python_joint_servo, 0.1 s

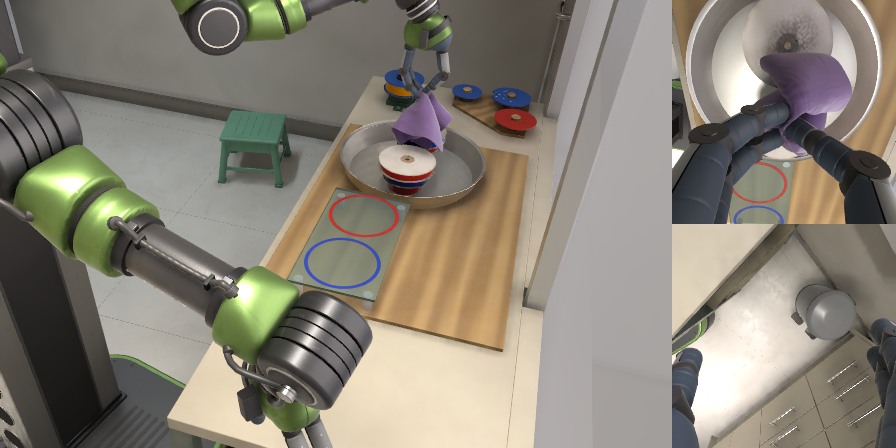R joints -1 41 39 17 -111 26, 646 -183 134, 10 -1 -100, 91 -41 9, 126, tips 0 -75 146, 12 74 147, -12 74 147. L joints 51 14 92 26 -75 140, 450 597 199, 0 -1 -100, 98 19 0, 0, tips 0 10 145, 12 -5 147, -12 -6 147. Torso joints 828. Base. Camera 868 -524 779, -37 70 -62, 87 49 4
right.servo_j([-0.015, 0.716, 0.679, 0.289, -1.931, 0.455])
right.gripper.move(0.126)
right.move_thumb(0.000, -0.075, 0.146)
right.move_index(0.012, 0.074, 0.147)
right.move_middle(-0.012, 0.074, 0.147)
left.servo_j([0.887, 0.250, 1.599, 0.452, -1.304, 2.447])
left.gripper.move(0.000)
left.move_thumb(0.000, 0.010, 0.145)
left.move_index(0.012, -0.005, 0.147)
left.move_middle(-0.012, -0.006, 0.147)
torso.move(0.828)
base.move(0.000, 0.000, 0.000)

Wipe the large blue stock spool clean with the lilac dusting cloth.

left.servo_j([0.927, 0.291, 1.505, 0.371, -1.194, 2.563])
left.move_thumb(0.000, -0.016, 0.130)
left.move_index(0.012, 0.015, 0.135)
left.move_middle(-0.012, 0.016, 0.135)
